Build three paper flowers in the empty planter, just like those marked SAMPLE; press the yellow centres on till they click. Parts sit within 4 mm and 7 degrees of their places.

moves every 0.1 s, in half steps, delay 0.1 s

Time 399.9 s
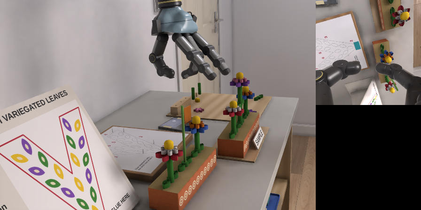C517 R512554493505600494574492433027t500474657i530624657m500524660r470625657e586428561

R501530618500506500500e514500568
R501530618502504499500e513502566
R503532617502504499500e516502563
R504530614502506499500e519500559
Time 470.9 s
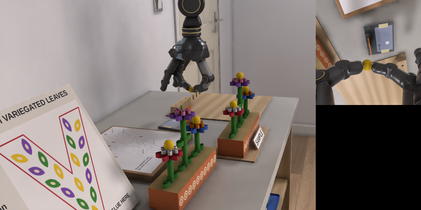C517 R524577540496600504430494572015t500478658i530601674m500516660r470600673e597416531

R485472390i500501499
R484474388
R482476389500502500500
R485476390i500499500
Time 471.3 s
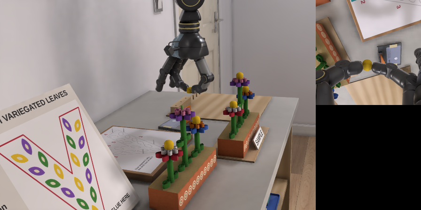C517 R520571518496600504431494572015t500478658i530601673m500516660r470600673e600416519

R485474390
R483472391
R483474391
R485476390
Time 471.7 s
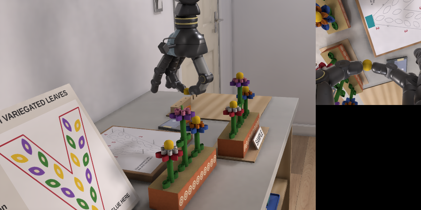C517 R517565495496600504431494572015t500478658i530600674m500516660r470600673e603418507

R485476390
R485472390
R483472391
R484476394
